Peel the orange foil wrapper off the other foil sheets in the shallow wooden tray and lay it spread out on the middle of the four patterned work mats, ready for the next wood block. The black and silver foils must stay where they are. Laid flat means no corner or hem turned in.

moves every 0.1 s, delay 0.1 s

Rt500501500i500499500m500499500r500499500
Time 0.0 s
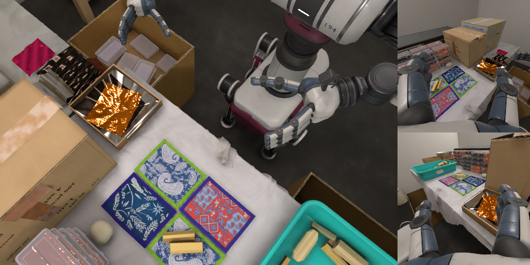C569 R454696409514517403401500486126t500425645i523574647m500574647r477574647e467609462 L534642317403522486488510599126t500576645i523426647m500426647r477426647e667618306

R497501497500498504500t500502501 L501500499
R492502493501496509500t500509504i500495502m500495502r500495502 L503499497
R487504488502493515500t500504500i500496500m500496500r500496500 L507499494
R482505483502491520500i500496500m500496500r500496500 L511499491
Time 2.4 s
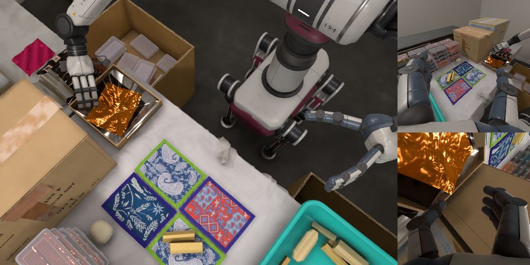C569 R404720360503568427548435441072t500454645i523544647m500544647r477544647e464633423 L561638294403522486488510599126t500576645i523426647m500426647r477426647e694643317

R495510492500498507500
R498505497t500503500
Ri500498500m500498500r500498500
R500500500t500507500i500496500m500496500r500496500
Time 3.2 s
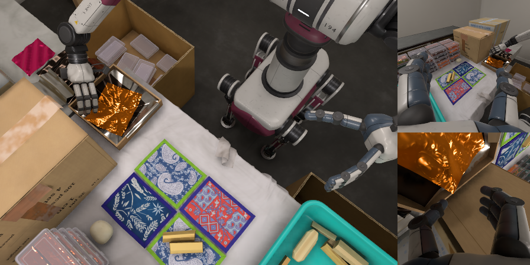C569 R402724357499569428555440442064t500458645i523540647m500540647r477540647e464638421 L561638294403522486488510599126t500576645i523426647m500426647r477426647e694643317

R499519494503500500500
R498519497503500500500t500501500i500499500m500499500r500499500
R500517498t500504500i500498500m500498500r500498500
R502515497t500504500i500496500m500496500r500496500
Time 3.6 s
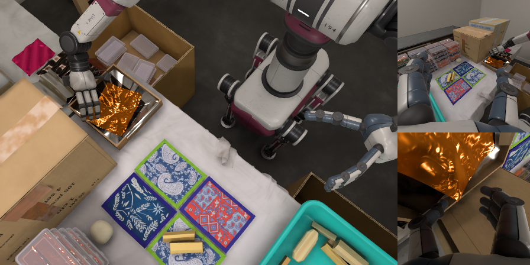C569 R402731355499572431555442439063t500459645i523539647m500539647r477539647e465645418 L561638294403522486488510599126t500576645i523426647m500426647r477426647e694643317

R504512496t500503500i500498500m500498500r500498500
R505509496t500505500i500497500m500497500r500497500
R505506496t500505500i500495500m500495500r500495500
R505504497t500505500
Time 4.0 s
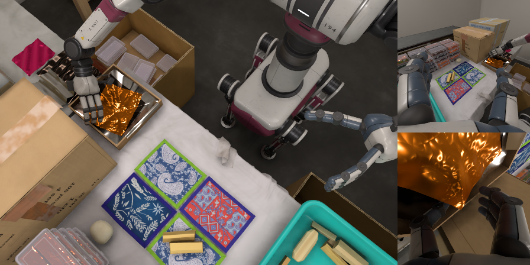C569 R404736353499572431555442439056t500463645i523537647m500537647r477537647e465649417 L561638294403522486488510599126t500576645i523426647m500426647r477426647e694643317

R504502498t500505500i500495500m500495500r500495500
R502500500498499499500t500505500i500495500m500495500r500495500
R500499501497499499500t500505500i500495500m500495500r500495500
R499500503497499499500t500505500i500495500m500495500r500495500
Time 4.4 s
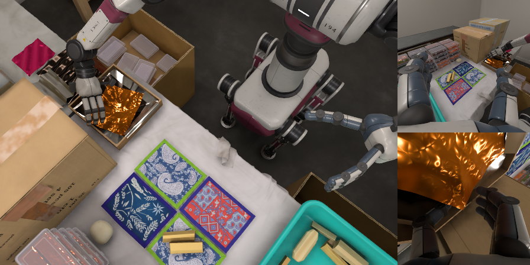C569 R405737353500571430555441441045t500468645i523531647m500531647r477531647e466649416 L561638294403522486488510599126t500576645i523426647m500426647r477426647e694643317

R499500502497499499500t500506500i500495500m500495500r500495500
R499500503498498499500t500506500i500495500m500495500r500495500
R499499503498498498500t500506500i500495500m500495500r500495500
R499499503497499498500t500506500i500495500m500495500r500495500
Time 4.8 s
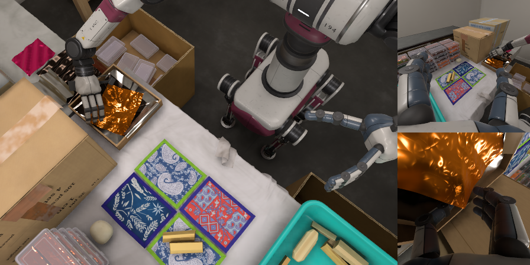C569 R405737354503569427555438444034t500474645i523525647m500525647r477525647e465651418 L561638294403522486488510599126t500576645i523426647m500426647r477426647e694643317

R499499502497499499500t500506500i500495500m500495500r500495500
R499499502497499499500t500506500i500495500m500495500r500495500
R499499502497499499500t500505500i500495500m500495500r500495500
R498499502497499499500t500506500i500495500m500495500r500495500
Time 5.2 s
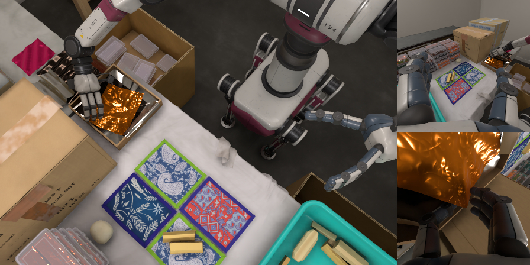C569 R405736354505565424554435447022t500480645i523520647m500520647r477520647e464653420 L561638294403522486488510599126t500576645i523426647m500426647r477426647e694643317

R498499502498498499500i500495500m500495500r500495500
R499499502498498499500t500505500i500495500m500495500r500495500
R500499502497499499500t500505500i500495500m500495500r500495500
R500498501497499499500t500505500i500495500m500495500r500495500
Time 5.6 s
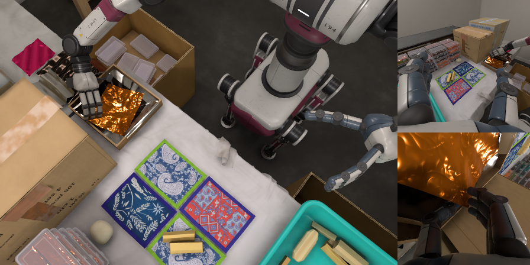C569 R404736355508563422555432451011t500485645i523514647m500514647r477514647e463657422 L561638294403522486488510599126t500576645i523426647m500426647r477426647e694643317

R499498501497499498500t500505500i500495500m500495500r500495500
R499498501t500505500i500495500m500495500r500495500
R500498501498499499500t500505500i500495500m500495500r500495500
R500497500t500506500i500494500m500494500r500494500
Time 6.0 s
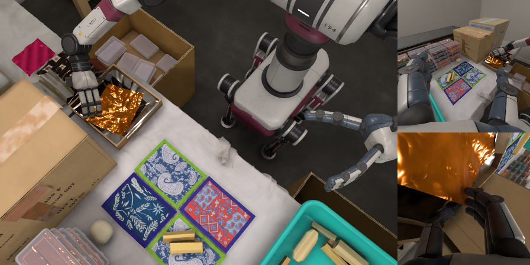C569 R404735356510560420554430454001t500491645i523509647m500509647r477509647e463659424 L561638294403522486488510599126t500576645i523426647m500426647r477426647e694643317

R500497500500500500500t500506500i500494500m500494500r500494500
R500496500t500507499i500494500m500493499r500494500
R501494500t500505498i500498499m500495498r500498499
R501491500t500510496i500497499m500492497r500497499
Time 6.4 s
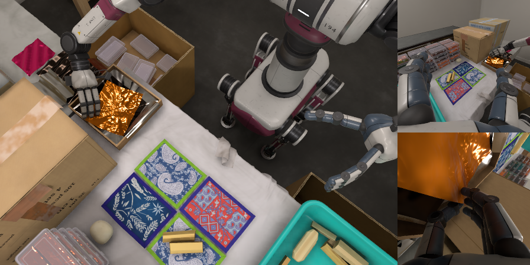C569 R404733356510559420554429454000t500492647i523503647m500508649r477503647e463658424 L561638294403522486488510599126t500576645i523426647m500426647r477426647e694643317

R500486500t500511495i500497498r500497498
R501479500m500491497
R503472501
R506465503r500499500e500459505
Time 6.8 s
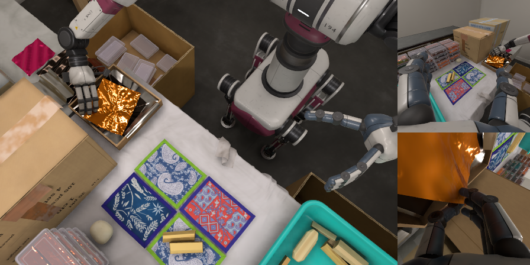C569 R404726356510559420554429454000t500492647i523500645m500509649r477500645e462651423 L561638294403522486488510599126t500576645i523426647m500426647r477426647e694643317

R509460505
R512456506
R515455508
R518455509
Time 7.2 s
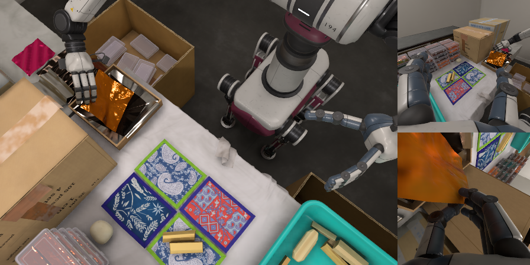C569 R408709358510559420554429454000t500492647i523500645m500509649r477499645e464632426 L561638294403522486488510599126t500576645i523426647m500426647r477426647e694643317

R520458510
R519463510e514460514
R517470509e512468512 Le500501500
R513477508
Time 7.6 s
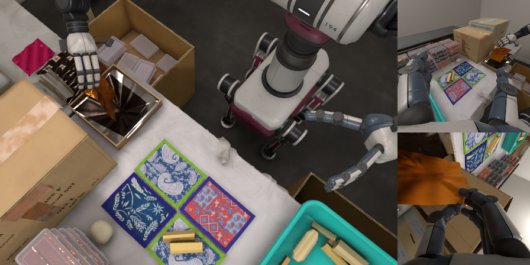C569 R416693362509559420554429454000t500492647i523500645m500509649r477499645e469612430 L561638294403522486488510599126t500576645i523426647m500426647r477426647e694642317

R508489504
hold
hold
hold
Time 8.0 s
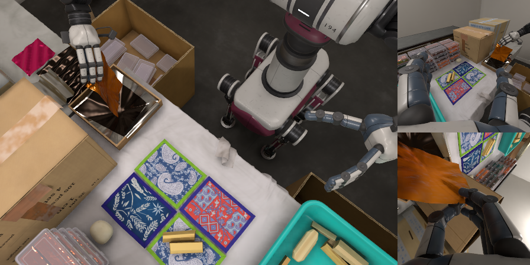C569 R419688364510559420554429454000t500494646i523500645m500510649r477499645e472605433 L561638294403522486488510599126t500576645i523426647m500426647r477426647e694643317

R499500500
hold
hold
hold
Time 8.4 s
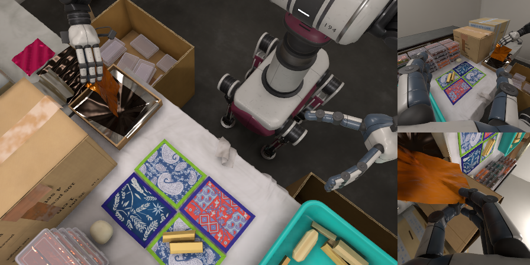C569 R419688364510559420554429454000t500494646i523500645m500510649r477499645e472606433 L561638294403522486488510599126t500576645i523426647m500426647r477426647e694643317

hold
hold
hold
hold
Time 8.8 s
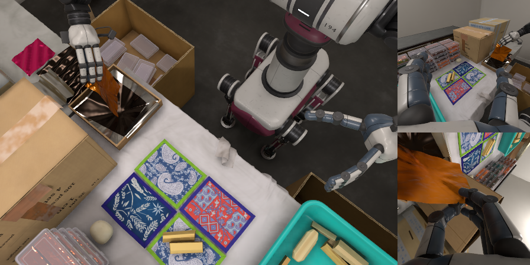C569 R419688364510559420554429454000t500494646i523500645m500510649r477499645e472606433 L561638294403522486488510599126t500576645i523426647m500426647r477426647e694643317

hold
hold
hold
hold
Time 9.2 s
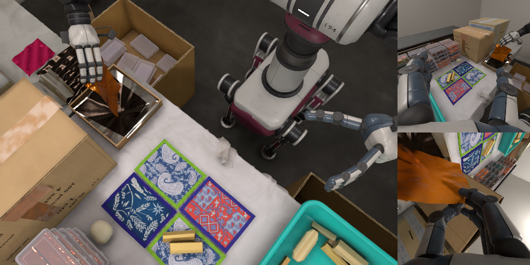C569 R419688364510559420554429454000t500494646i523500645m500510649r477499645e472606433 L561638294403522486488510599126t500576645i523426647m500426647r477426647e694643317

Re496501510
Re493502520
Re490504529
Re490506529
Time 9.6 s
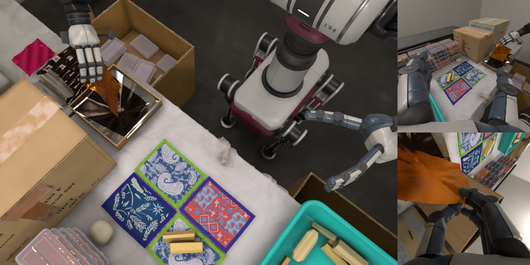C569 R419688364510559420554429454000t500494646i523500645m500510649r477499645e471606437 L561638294403522486488510599126t500576645i523426647m500426647r477426647e693643317

R501499500e491507527
R506496496500501500500e497501519
R512491489500502500500
R522487481499504500500
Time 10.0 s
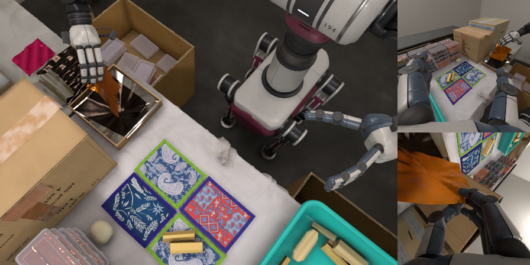C569 R420687362509559420554429454000t500494646i523500645m500510649r477499645e467608447 L561638294403522486488510599126t500576645i523426647m500426647r477426647e694643317

R530486475499506500500
R536487469499508501500
R539490464498509501500e508488501
R541492460498510500500e501497506
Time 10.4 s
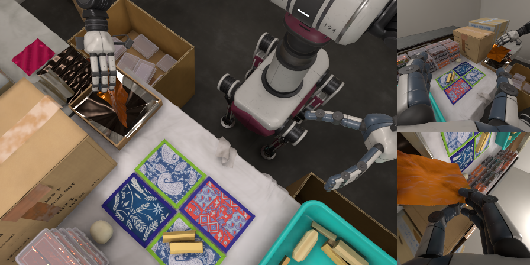C569 R433682351501558419550429450000t500494646i523500645m500510649r477499645e472600447 L561638294403522486488510599126t500576645i523426647m500426647r477426647e693643317

R541496460498511500500e488515513
R540499460499511500500e475537516
R536501462499510500500e470552509
R532499462498510501500e477549491 Le500501500
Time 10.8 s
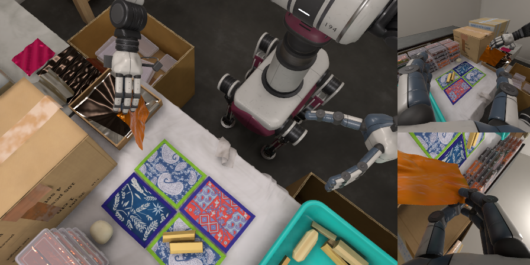C569 R450681334489557419542428444000t500494646i523500645m500510649r477499645e468606450 L561638294403522486488510599126t500576645i523426647m500426647r477426647e694643317

R532499459497511501500e487538472
R533500454497512501500e498524455
R533504453497512501500e506517445
R532507452497512501500e513515440
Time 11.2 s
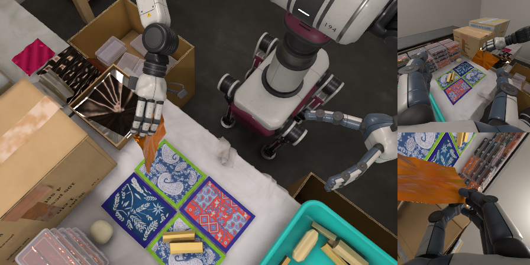C569 R463680317475555420533427440000t500495646i523500645m500510649r477499645e463621440 L561638294403522486488511599126t500576645i523426647m500426647r477426647e694642317

R531509451497511500500e520513438
R530509450497511501500e526513438
R529511450497511501500
R528513449498512501500
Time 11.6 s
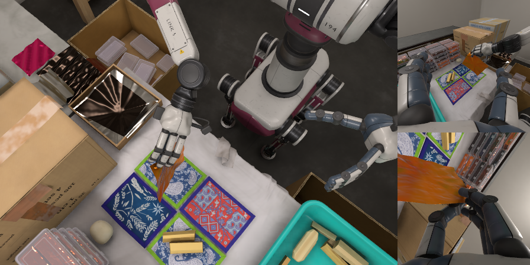C569 R476684297461552424524425438000t500495646i523500645m500510649r477499645e471626415 L561638294404522486488511599126t500576645i523426647m500426647r477426647e694642317

R526513448498512501500
R525512451498511501500
R522512455498510501500
R519511461498509501500
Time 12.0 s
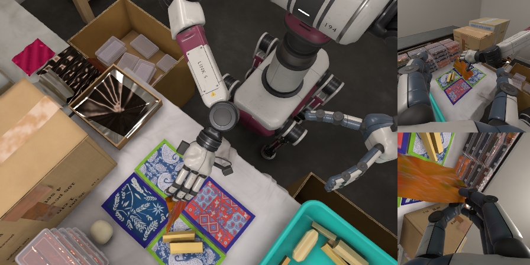C569 R487689277449550430514424436000t500495646i523500645m500510649r477499645e488633391 L561638294404522486488510599126t500576645i523426647m500426647r477426647e694643317

R516510467498507501500e542529471
R513508473498505501500e535529479
R508507481498503501500e527524486
R503509489499502501500e518518492
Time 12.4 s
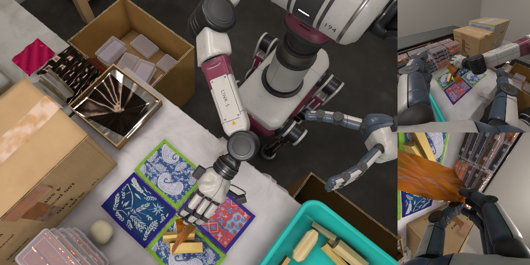C569 R493692264442548434508423437000t500495646i523500645m500510649r477499645e506644378 L561638294404522486488510599126t500576645i523426647m500426647r477426647e694643317

R496514497500502500500
R487518505500503498500
R478516511499503497500
R472515518500504497500
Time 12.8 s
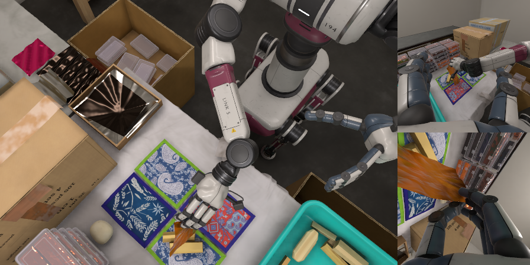C569 R490698264441549436504423436000t500495646i523500645m500510649r477499645e511650376 L561638294403522486488510599126t500576645i523426647m500426647r477426647e694642317

R468516523500505496500e471502514
R468520526500505495500e469505516
R469525528500506495500e470507518
R472529530500506496500
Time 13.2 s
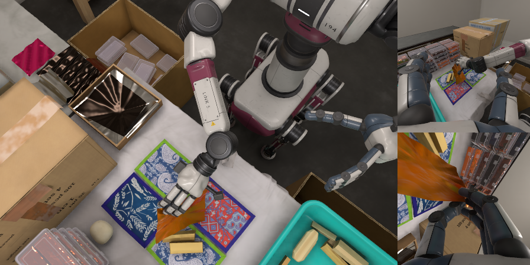C569 R477706273439553440495423437000t500495646i523500645m500510649r477499645e499651382 L561638294403522486488510599126t500576645i523426647m500426647r477426647e694643317

R476533530500506496500
R480536528499506495500
R485538527499505495500
R490539525499505496500e488520513
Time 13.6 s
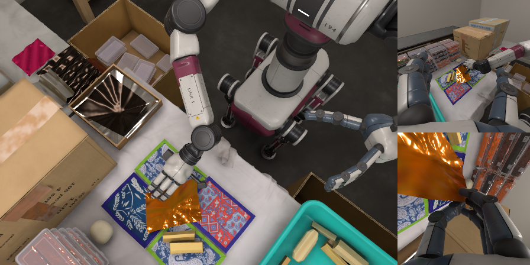C569 R468720286438556445485423439000t500495646i523500645m500510649r477499645e489655389 L561638294403522486488510599126t500576645i523426647m500426647r477426647e694643317

R494537521499504497500e493522510
R497533515499503497500e497519506
R500527510499502498500e501513502
R501522506e504508498
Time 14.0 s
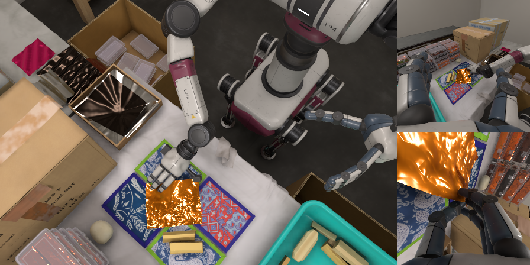C569 R465735293438558447478422441000t500495646i523500645m500510649r477499645e486663393 L561638294403522486488510599126t500576645i523426647m500426647r477426647e694642317

R501518503500501499500e505505496
R501511501e504503496
R501505500500500500500e502501498
hold
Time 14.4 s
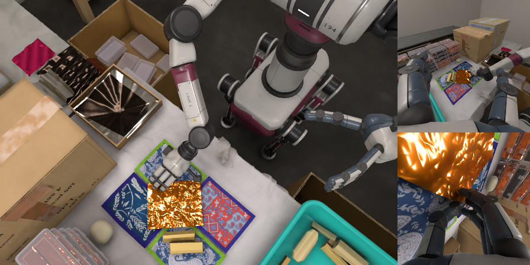C569 R466741295438558448477423441000t500495646i523500645m500510649r477499645e487666392 L561638294403522486488510599126t500576645i523426647m500426647r477426647e694643317

hold
hold
R499499498t500507497
R498496496t500505497i500501500m500491496r500502500
